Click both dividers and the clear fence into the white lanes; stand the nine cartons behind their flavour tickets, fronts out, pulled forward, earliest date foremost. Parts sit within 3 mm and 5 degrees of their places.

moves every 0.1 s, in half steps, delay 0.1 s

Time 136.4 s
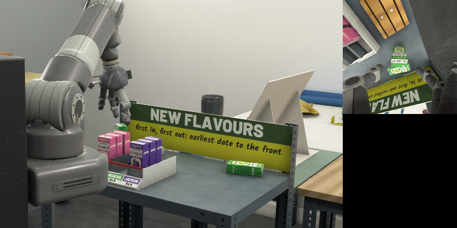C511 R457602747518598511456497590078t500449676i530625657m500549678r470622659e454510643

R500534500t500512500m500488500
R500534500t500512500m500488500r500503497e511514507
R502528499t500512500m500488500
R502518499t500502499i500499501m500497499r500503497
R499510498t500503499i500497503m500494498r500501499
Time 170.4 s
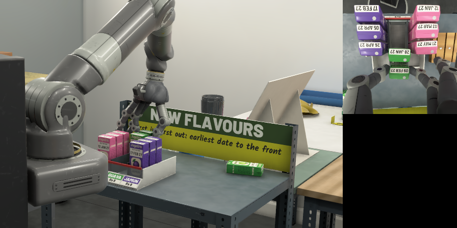C511 R482607707488599488419497559046t500463675i530595676m500531678r470595677e487504623

Rt500497500m500503500
R500500500t500496500m500503500
R500494500t500488500i500514492m500514500r500514492
R500486500t500479500i500519489m500521500r500520488
R500476500499502498500t500484500i500520488m500518500r500521487
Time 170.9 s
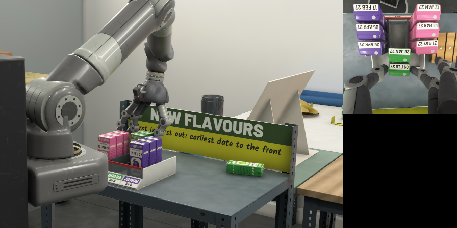C511 R482607707488599488419497559069t500452676i530605671m500544678r470605671e487504623

R499466498501508497500t500491500i500518488r500516489
R499460496500530494500i500512491r500512491
R497460492499552490500i500508493
R496468493499564490500i500503497r500505496
R496480493501568489500i500505496
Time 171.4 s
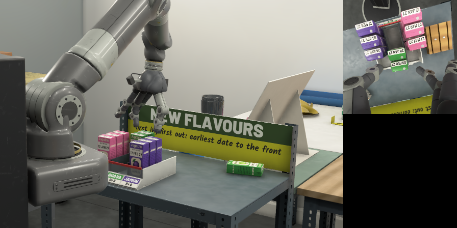C511 R482597706491599491445502584088t500443676i530620661m500554678r470624658e482495619

R496490493501568489500i500503497
R495494491501568489500i500504496
R495496491501568491500
R496496493504568492500
R496498493504568492500e480478485
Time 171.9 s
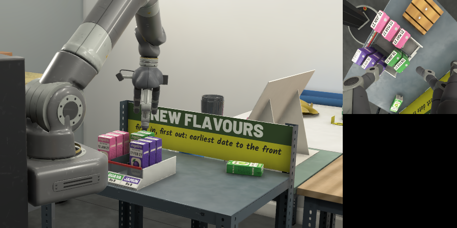C511 R481596704497600497509503600088t500443676i530625657m500554678r470625657e475488615

R495500491504566494500
R497502492504556494500
R496504495505544496500
R499504496503526497500
R500504500
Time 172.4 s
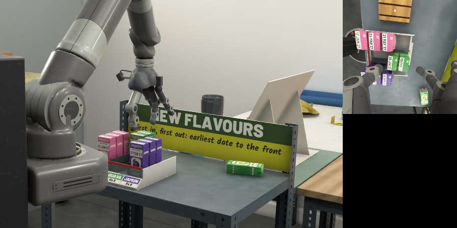C511 R480596703501600502553498585088t500443676i530625657m500554678r470625657e470484613

hold
hold
hold
R499510498
R497522499
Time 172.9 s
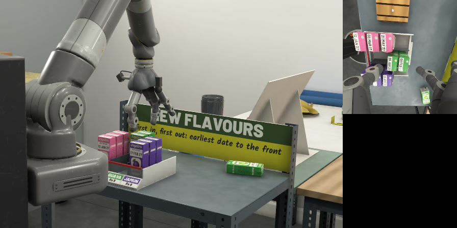C511 R480597703501600502553498585088t500443676i530625657m500554678r470625657e470484614

R498536501
R500544500
R500540500
R500528500
R499518498
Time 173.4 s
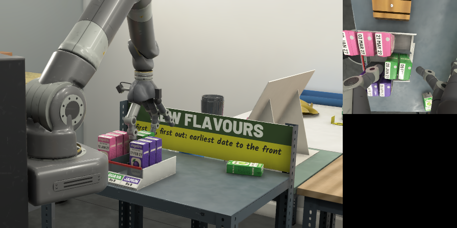C511 R480607703501600501553498585088t500443676i530625657m500554678r470625657e472488617

R500510500
R500504500
hold
hold
hold
R500500500t500509500m500491500
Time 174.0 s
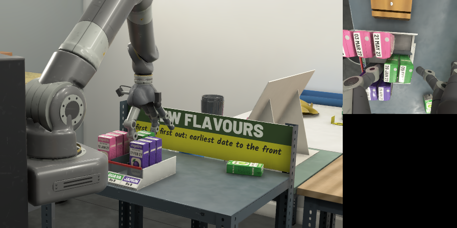C511 R480609703501600502553498585088t500443676i530625657m500554678r470625657e472488618

R500502500t500512500m500488500
Rt500512500m500488500
Rt500501500m500499500
Rt500502500i500497503m500496500r500498501
Rt500505499i500493506m500490498r500495505
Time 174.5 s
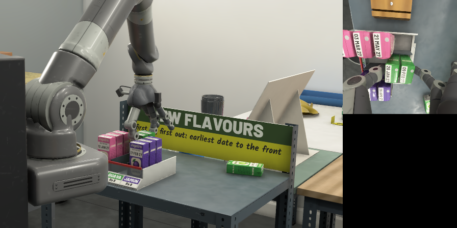C511 R480609703501600501553498585070t500451676i530625657m500544678r470624658e472488618

Rt500510499i500493506m500484497r500492507
Ri500492506r500492506
Rt500515498i500492506m500483497r500492506
R500498500i500492506r500492506
R500492500i500492505m500483497r500492505
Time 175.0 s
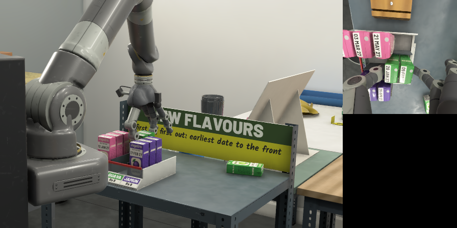C511 R480609703501600501553498585064t500454676i530613666m500541677r470613666e472488618

R499488498i500492505m500482497r500492505
R498488494i500492505r500493505
R494492487i500492505r500492504
R490496482i500492505r500494503
R486498477i500493503r500499500
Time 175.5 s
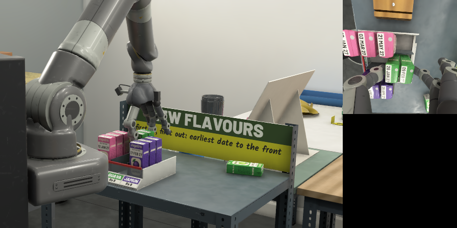C511 R478608700501600502553498585063t500455676i530601673m500541678r470601674e471486616

R486498475500498500500r500497501
R489496478i500497501r500496502
R491496484i500497501
R494496489i500498501r500496502
R496498493499498503500r500497501
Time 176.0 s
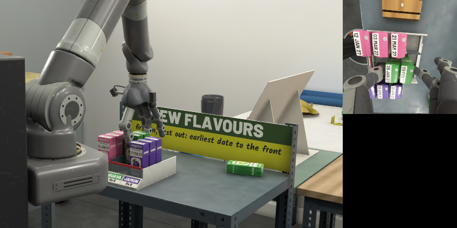C511 R475608696501600502552498585063t500455676i530595676m500541678r470597676e469483612

R496500495
R499506498500500500500
R499510498
R499506498
hold
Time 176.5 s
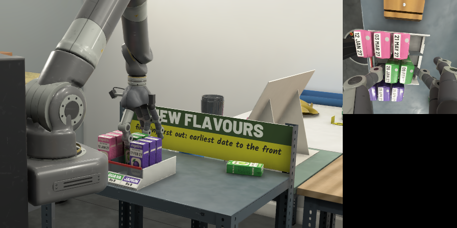C511 R475609695501600502552498586063t500455676i530595676m500541678r470594676e470483613

R500502500
hold
Rt500510499m500486498
Rt500503500m500495500
R500500500t500499500m500501500
Rt500498500m500502500
R500500500t500497500m500503500
Rt500496500m500503500
R500498500t500488500i500514492m500513500r500515492
R500496500t500480500i500520489m500520500r500517491
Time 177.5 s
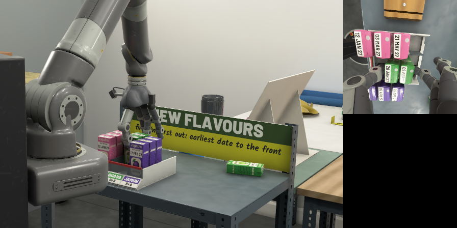C511 R475609695501600502552498586071t500451676i530595676m500545678r470595676e470484613

R500490500t500476500i500522487m500526500r500520488
R500474500t500481500i500517488m500520500r500516489
R502456499i500511491r500513490
R502430499i500507494r500509492
R508416499500494500500t500497500i500504496r500505495
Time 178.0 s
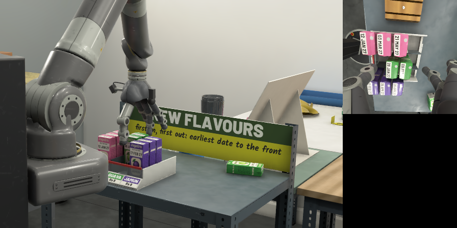C511 R475602695501600502552498585124t500426676i530621660m500573679r470620661e468480609

R539432502504476499500t500498500
R571462506506458498500r500502499
R594500511507448496500i500501499e549516488
R599532512508444493500i500501500
R598542510510444492500
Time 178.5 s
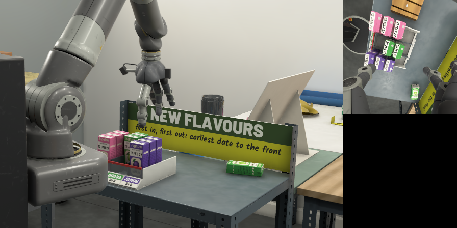C511 R491591697502600507520493598126t500424676i530624657m500573679r470625656e476481604

R598542510510444492500
R598542510510442491500
R598542510509442489500
R598540510508444487500
R598540510508444487500
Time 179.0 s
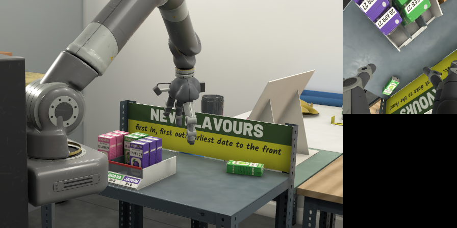C511 R521604700504598518460485590127t500424676i530625657m500573679r470625657e493492603

R600542509510444484500
R598542510510444484500
R596540510509444482500
R596540510508446480500
R590538510506450481500
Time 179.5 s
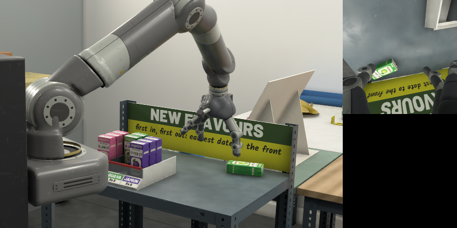C511 R549615703506596528417489555127t500424676i530625657m500573679r470625657e509509600

R578534508507456483500
R555524507506468487500
R537514503504480492500
R520506502503488495500
R511504501501494496500
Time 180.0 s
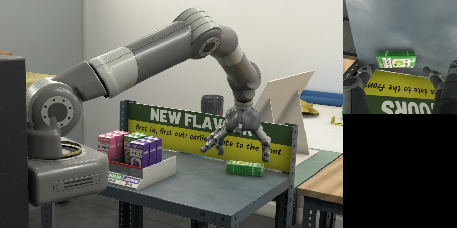C511 R563621704507594533405496530127t500424676i530625657m500573679r470625657e517520599

R504502501
hold
hold
hold
R498510501
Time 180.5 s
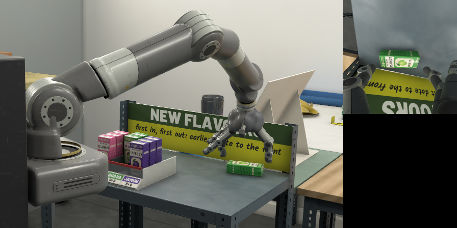C511 R564622704508594533404498528127t500424676i530625657m500573679r470625657e517520600

R498520501500498500500
R498532501
R500536500e512524498
R500530500e510522499
R500522500e503512503
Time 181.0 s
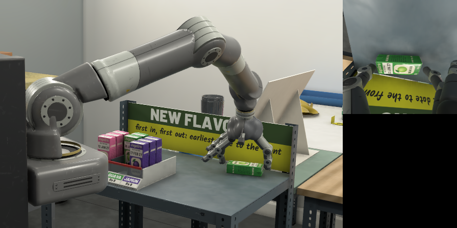C511 R563630705507594533404498528127t500424676i530625657m500573679r470625657e519525600

R500514500
R500508500
hold
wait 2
Rt500504500m500497500
Rt500512500m500489500
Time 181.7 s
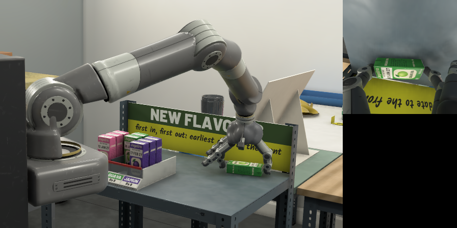C511 R563632705507594533404498528126t500424676i530625657m500573678r470625657e519526601

hold
Rt500507500m500491500
Rt500498501m500497501
Rt500502501i500496503m500490501r500496503
Rt500508501i500492507m500483501r500492507
Rt500510501i500492507m500485501r500492507
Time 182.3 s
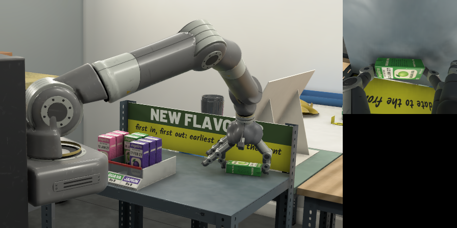C511 R563632705507594533404498528113t500429677i530621660m500565679r470621660e519526601

Rt500514500i500492506m500482500r500492506
Ri500492506r500492506
Ri500492505m500482500r500492505
R500496500i500492505r500492505
R497490499i500492505r500492505
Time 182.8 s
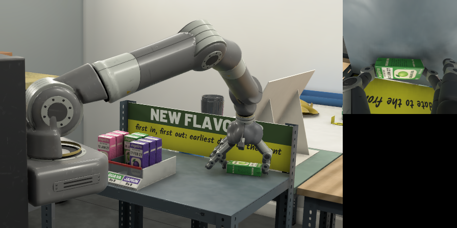C511 R563632705507594533404498528110t500431676i530610668m500564679r470610668e519526601

R491478497500506500500i500492505r500492505
R477472495500514500500i500492504r500493504
R448476490498532501500e453424518
R422488481498548501500e417398542
R418494481499552498500i500496502r500497501e408408547
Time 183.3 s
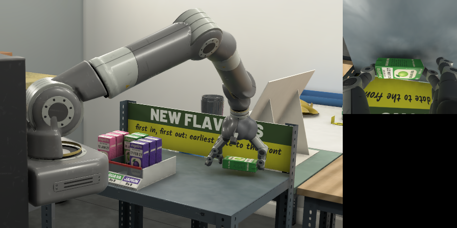C511 R556627703512594531411497545110t500432676i530599674m500564679r470600674e508510604

R430500481499548498500e419434542
R453508484500536500500
R470516491500522500500i500498501r500497501
R484518495500510500500
R493514498
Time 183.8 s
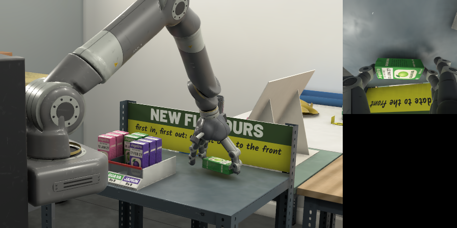C511 R541630699523594526431498572110t500431676i530595676m500564679r470596676e494500613

R499510498
R500506500498500501500
hold
R500498500500500500500
hold
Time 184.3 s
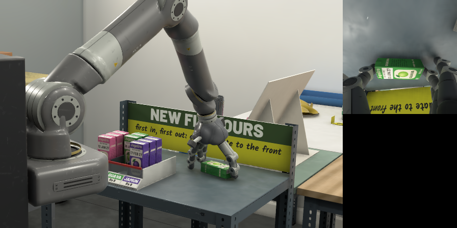C511 R541632699523594525431498572110t500431676i530595676m500564679r470595676e495502613

hold
R498500501t500510501m500486500
R498502501t500504500m500495500
Rt500499500m500501500
Rt500498500m500502500
Rt500497501m500502501
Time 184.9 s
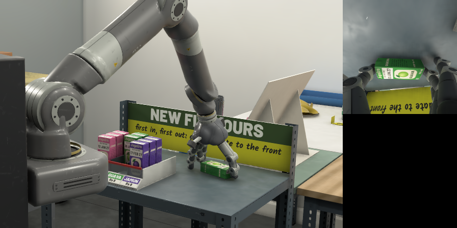C511 R541632699523594525431498572115t500429676i530595676m500567678r470595676e495502613

R500498500t500497501m500502501
R500494500m500501500
R500488500i500505497m500503500r500505497
R501476497501504502500t500498500i500517491m500506500r500516491
R501466497501510504500i500520488m500506499r500520488
R507462496504528513500t500498499i500519487r500519488
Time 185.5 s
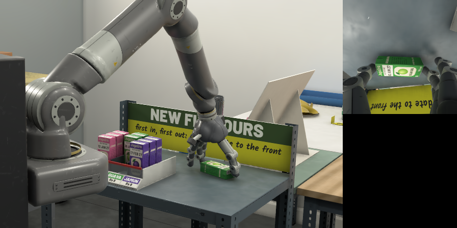C511 R541628699523594525433497574123t500426676i530605672m500572679r470604671e494499612

R510464492508546523500t500498499i500512491r500512491
R508480493506532519500i500510492r500509493
R503494497503510508500i500507494r500507495
R500500500t500499500r500504497
Rr500503498
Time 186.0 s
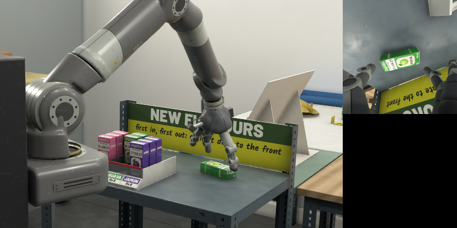C511 R542622698517596524453486587128t500424676i530623658m500574678r470623658e496498608

R502500499499504503500t500504500m500495500
R506496494502528514500t500513500m500488500
R512494492504554526500t500512500m500487500
R513496489504564530500t500510500m500487500
R513500489502566531500m500488500
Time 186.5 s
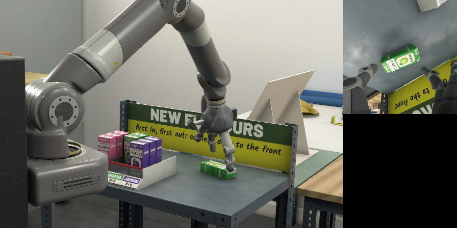C511 R544621696509597522487479597105t500434676i530624657m500562678r470625657e498500608

R513502489499566530500t500504500m500494500
R513502489497564530500t500506500m500495500
R514502491497564528500t500508500m500497500
R514502491496562527500t500499500m500498500
R510502492495552523500t500501500i500498502m500492500r500498501
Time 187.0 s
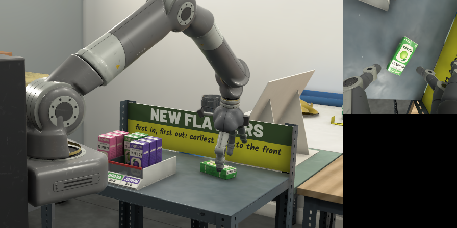C511 R547622693494598518552487585090t500440676i530624657m500554678r470625657e501506610

R510502492494542519500t500501500i500501500m500499500r500499500
R506502494494530515500t500505500r500500499
R503500497497520509500t500506500
R501500497499510503500
Rt500502500i500499501m500495500r500501500
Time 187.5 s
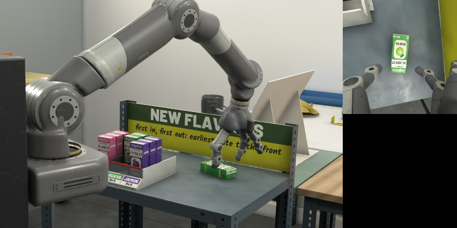C511 R549622692488598517573497568085t500444676i530625657m500552678r470624657e502509612

R500500500500500500500t500506500i500495504m500488499r500498502
Rt500501500i500499500m500501500r500500501
Rt500501500i500501499
Rr500501499
R500502500t500505500m500493500
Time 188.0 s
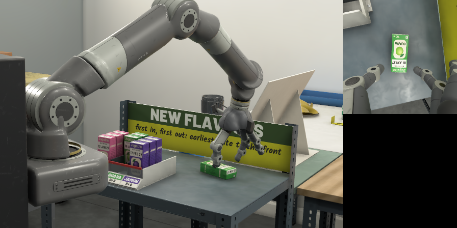C511 R549622692488598517574498568081t500446676i530624657m500550678r470625657e502509612

R500510500t500512500m500488500
R500520500m500488500
R498532501t500512500m500488500
R497536499t500512500m500488500
R499530498t500512500m500489500
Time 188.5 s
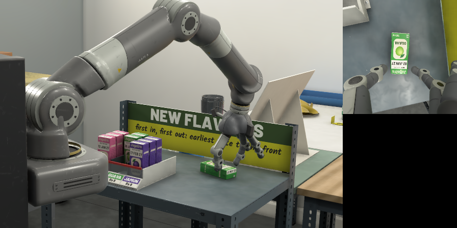C511 R549628692487598517573498568057t500458676i530625657m500537678r470624657e504512613

R500522500t500510500m500495500
R500514500t500501499m500498499
R500508500t500502499i500495504m500492498r500496504
Rt500503498i500493506m500490497r500493506
R500502500i500493506m500490498r500493506
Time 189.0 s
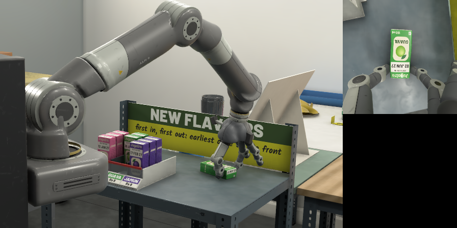C511 R549632692488598517573497568047t500463676i530622659m500533678r470622659e504513614

Rt500505499i500492506r500492506
Ri500492506r500492506
Ri500492506m500492499r500492506
Ri500492505r500492505
Ri500492505r500492505
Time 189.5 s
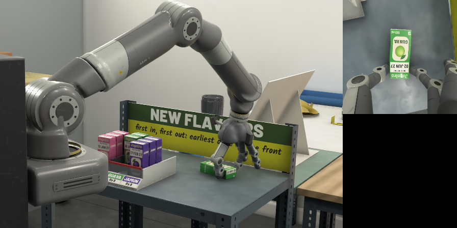C511 R549632692488598517573497568047t500463676i530611668m500532678r470610668e504514614

Ri500493504r500493504
Ri500493504r500493504
hold
hold
R500500500
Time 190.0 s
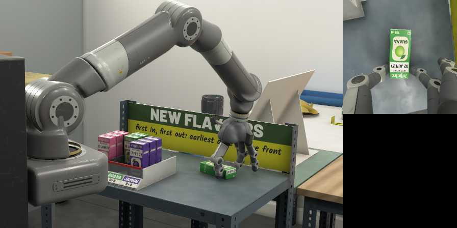C511 R549632692488598517573497568047t500463676i530601673m500532678r470601673e504514614

R500496500
R499486503i500498501r500498501
R494466506501500502500
R489448512503500501500
R484436516503500503500
R478434522
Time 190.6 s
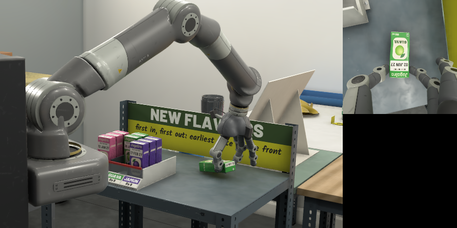C511 R547624694487597518573497568047t500463676i530600674m500532678r470600674e502509612

R474440530503500503500
R470450531503500503500
R477464525
R485478518501500502500
R492490509
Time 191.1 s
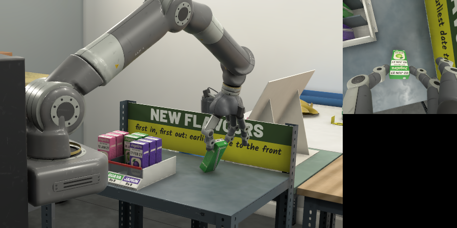C511 R540610701485597520574498568047t500463676i530599674m500532678r470599674e497504613

hold
hold
R499492498t500507499i500501499m500490497r500501499
R500484500t500511498m500484495
R498470501t500514497i500499500m500480494r500499500
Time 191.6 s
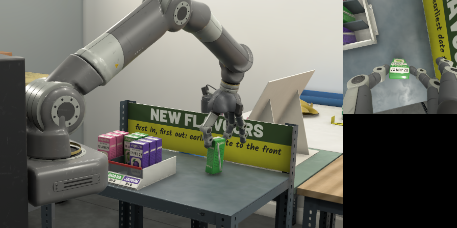C511 R540608702484597520574498568046t500463676i530600674m500532678r470600674e497504613

R494456500502494499500i500497502m500480494r500497501
R473442502504474492500t500514497i500496502m500479494r500496502
R449436504505454484500
R431448508506440479500i500497501r500497502
R423464511504434480500
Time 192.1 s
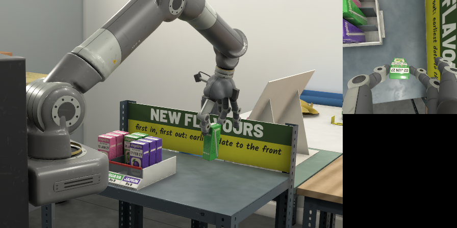C511 R532595703488597520554490584044t500464676i530596675m500532678r470596675e490494609

R423474511504430480500
R423476511503430478500e470470487
R423474509501430479500
R423474509500430481500
R423476511498430482500
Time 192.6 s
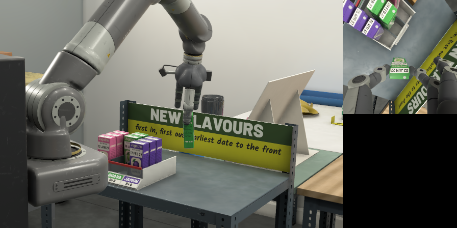C511 R510588705495598517487482598044t500464676i530595676m500531678r470595676e481486606

R423476509498430480500
R421476509498430480500
R423480509496432482500
R434498509495440485500
R447518507496450487500
